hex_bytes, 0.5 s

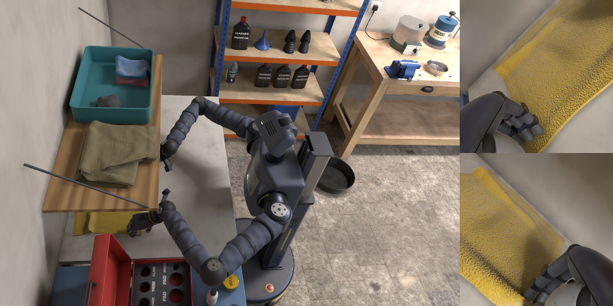R -236 1367 1051, -17 98 -5, -94 -18 -28, 1, tips 16 39 125, 21 55 126, 4 54 126, -12 48 122, -28 49 109. L -190 1387 801, 0 100 0, 100 0 -7, 33, tips 15 -23 124, 20 -71 126, 4 -70 125, -12 -71 121, -27 -74 109. Base. Camera 2204, 10 73 68, 99 -13 0

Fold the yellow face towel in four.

8107D17F9800800800FFF80080080080080080080080080080080080080080080080283A7F7800800800AB080080080080E7FD7F4800800800800800800800800800800800800
